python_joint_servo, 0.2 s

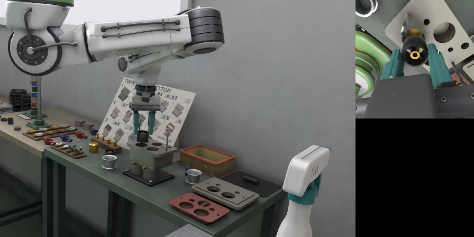R joints 47 102 -107 135 87 -70 29, 726 56 962, 0 0 -100, 84 -54 0, 39. Torso joints 434. Base. Camera -104 -782 1306, 75 62 -24, 65 -75 8
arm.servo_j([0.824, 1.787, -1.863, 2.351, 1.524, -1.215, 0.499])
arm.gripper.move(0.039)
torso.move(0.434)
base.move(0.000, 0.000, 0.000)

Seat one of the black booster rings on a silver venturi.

arm.servo_j([0.813, 1.773, -1.877, 2.345, 1.503, -1.213, 0.516])
arm.gripper.move(0.030)
